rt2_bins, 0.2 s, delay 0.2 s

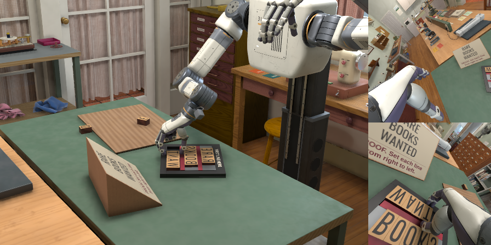R 530 -47 34, 0 0 -100, 81 -59 0, 45, tips 15 16 124, 24 76 126, 7 77 125, -9 40 59, -21 40 53. L 478 347 500, 0 0 -100, -100 0 0, 96, tips 15 12 123, 21 -106 124, 4 -106 125, -13 -107 122, -28 -104 102. Base. Camera 1409 1172 744, -56 -74 -37, -80 60 1

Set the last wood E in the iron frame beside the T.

0 128 128 129 128 128 128 134 128 128 128 128 128 128 128 128 128 128 128 128 128 128 128 128 128 128 128 128 128 0 128 128 128 128 128 128 128 128 128 128 128 128 128 128 128 128 128 128
